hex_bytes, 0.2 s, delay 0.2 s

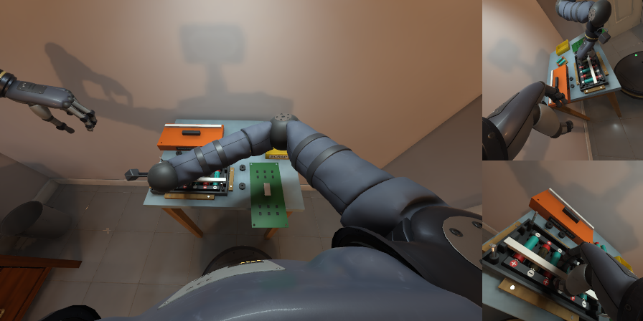R -188 523 287, 0 100 0, 3 0 100, 23, tips 15 27 124, 24 65 125, 6 66 125, -10 40 66, -21 39 59. L -475 331 351, 0 100 0, -95 0 -31, 36, tips 15 -21 125, 24 -72 125, 6 -72 126, -10 -40 66, -22 -39 60. Base. Head -14 55. Camera 564, 0 82 57, 100 0 0

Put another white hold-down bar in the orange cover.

800800800800800800D948098408008007DE80C8007C38008008008008008008008008008008008008009E7800800800800800800800800800800800800800800800800800800800800
